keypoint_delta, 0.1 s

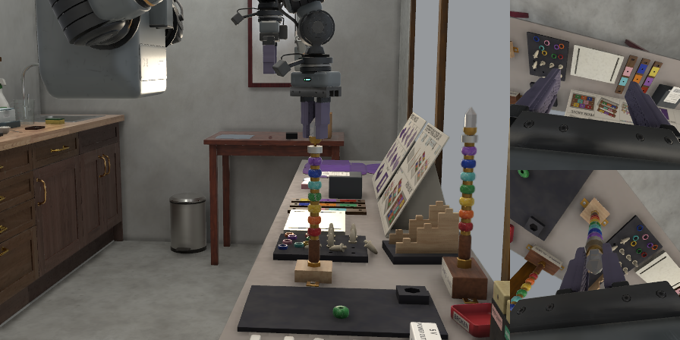R 122 134 1348, 1 100 0, -72 0 70, 23. L 40 8 1782, 0 100 0, 9 0 100, 94. Base. Camera 1242, 0 15 99, 100 0 0

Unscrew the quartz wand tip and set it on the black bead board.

R500500501488501522512501474 L500500500 B500500500
